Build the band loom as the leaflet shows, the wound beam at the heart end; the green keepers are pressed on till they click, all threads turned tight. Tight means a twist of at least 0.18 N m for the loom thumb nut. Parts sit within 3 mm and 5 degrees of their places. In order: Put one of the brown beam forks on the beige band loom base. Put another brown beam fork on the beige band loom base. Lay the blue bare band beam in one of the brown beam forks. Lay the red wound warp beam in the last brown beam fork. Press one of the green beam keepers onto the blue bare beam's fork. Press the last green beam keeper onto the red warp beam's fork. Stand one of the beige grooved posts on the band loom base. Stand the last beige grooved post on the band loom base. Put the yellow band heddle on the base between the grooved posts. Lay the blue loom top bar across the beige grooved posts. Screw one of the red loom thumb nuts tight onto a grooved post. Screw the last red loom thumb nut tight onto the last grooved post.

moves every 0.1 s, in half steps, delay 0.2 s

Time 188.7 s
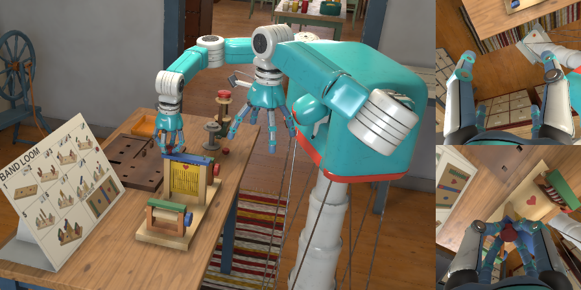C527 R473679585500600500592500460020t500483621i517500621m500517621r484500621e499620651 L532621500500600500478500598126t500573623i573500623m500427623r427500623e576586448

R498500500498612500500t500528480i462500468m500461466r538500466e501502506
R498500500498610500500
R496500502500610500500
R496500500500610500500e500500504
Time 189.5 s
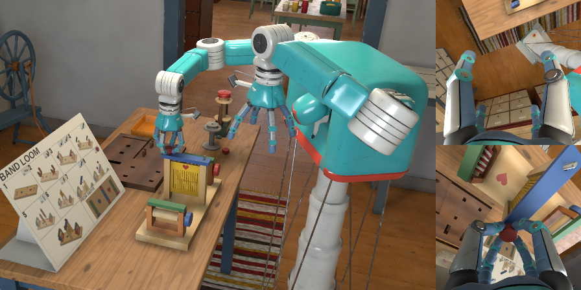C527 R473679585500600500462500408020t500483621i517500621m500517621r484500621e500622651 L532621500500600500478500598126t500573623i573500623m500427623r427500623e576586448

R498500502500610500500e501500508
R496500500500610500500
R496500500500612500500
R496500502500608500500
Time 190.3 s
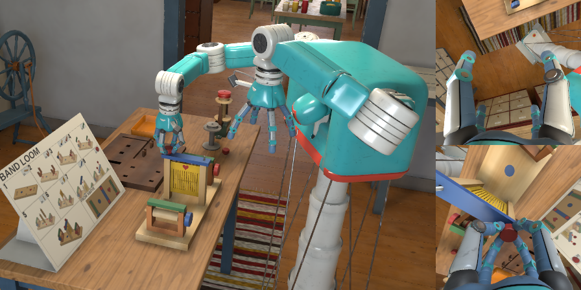C527 R473679585501600500412501548020t500483621i517500621m500517621r484500621e500625651 L532621500500600500478500598126t500573623i573500623m500427623r427500623e576586448

R496500502500520500500
hold
hold
Rt500522487i469500478m500468477r532500477
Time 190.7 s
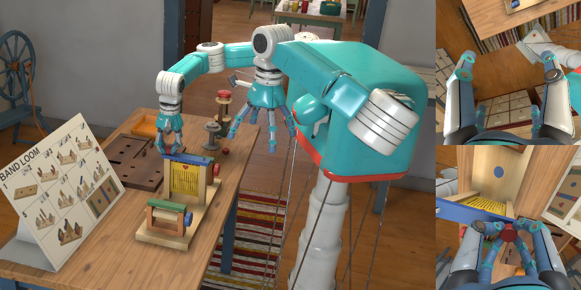C527 R473679585500600500427500569020t500483621i517500621m500517622r484500621e500625651 L532621500500600500478500598126t500573623i573500623m500427623r427500623e576586448

Rt500508496i488500494m500487494r513500494
Rt500499500i501500500m500501500r499500500
Rt500498500i502500500m500502500r498500500
Rt500497500i502500500m500503500r497500500
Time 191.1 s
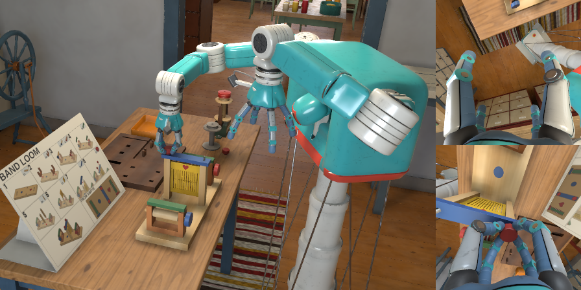C527 R473679585500600500427500569021t500483621i518500621m500517622r483500622e500625651 L532621500500600500478500598126t500573623i573500623m500427623r427500623e576586448

Rt500497500i503500500m500503500r497500500
R496500500t500493500i506500500m500507500r492500500
Rt500493501i506500501m500506501
Rt500495501m500505501r494500501
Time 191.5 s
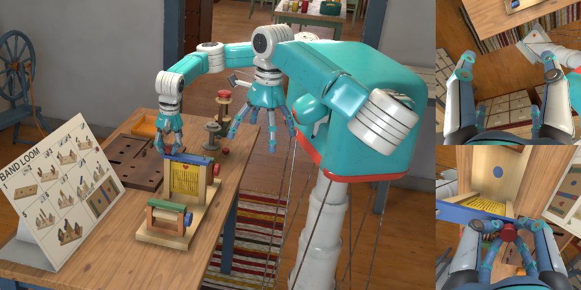C527 R473680585500600500428500570028t500479622i521500622m500521622r480500622e500625651 L532621500500600500478500598126t500573623i573500623m500427623r427500623e576586448

Rt500498501i503500501
R498496500
R498486500m500501500
R498472504500498500500
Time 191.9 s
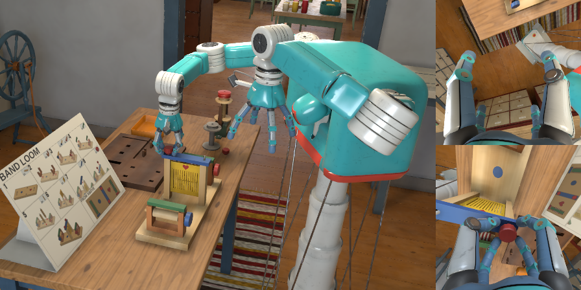C527 R473680585500600500428500570041t500473623i526500623m500527623r473500623e500625651 L532621500500600500478500598126t500573623i573500623m500427623r427500623e576586448

R506462520500488500500
R516458539500472500500
R530468565500454500500
R542484584500440498500
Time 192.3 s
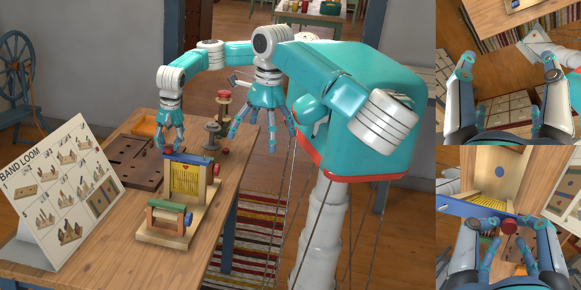C527 R474674587500600500426500567041t500472623i527500623m500527623r472500623e500622653 L532621500500600500478500598126t500573623i573500623m500427623r427500623e576586448

R545508592500434498500
R545528592500434498500
R545540590502434498500
R545544590502434500500
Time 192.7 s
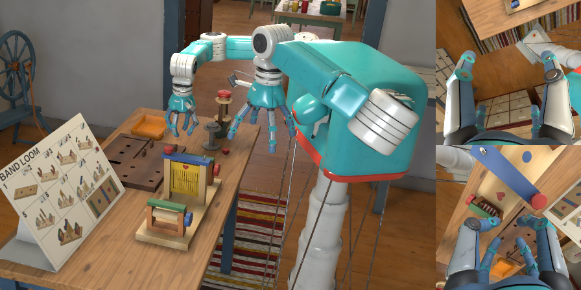C527 R483671603500600500405500531042t500472623i527500623m500527623r472500623e502621672 L532621500500600500478500598126t500573623i573500623m500427623r427500623e576586448

R545546590500436500500
R545546590500436498500e555492587
R543546588502434498500
R545546590502434500500
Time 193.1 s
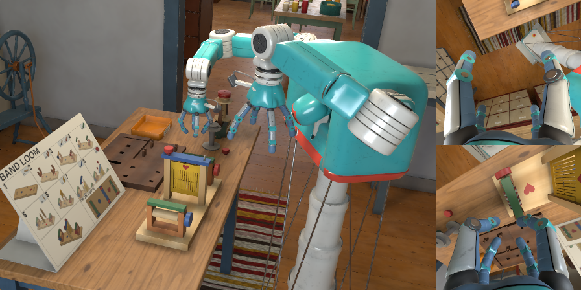C527 R493680623499600500402499482042t500473623i527500623m500527623r472500623e512623692 L532621500500600500478500598126t500573623i573500623m500427623r427500623e576586448

R545544590500436500500
R545544590500434498500
R543546590502434498500
R543546590502434500500
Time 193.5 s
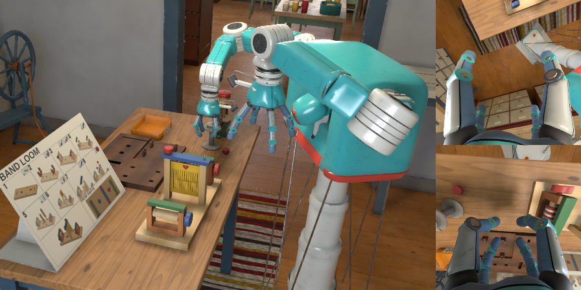C527 R504690642500600500422500438042t500473623i527500623m500527623r472500623e525620709 L532621500500600500478500598126t500573623i573500623m500427623r427500623e576586448

R545546588500434500500
R545548586500436500500
R538554577500444500500
R528560564502454500500
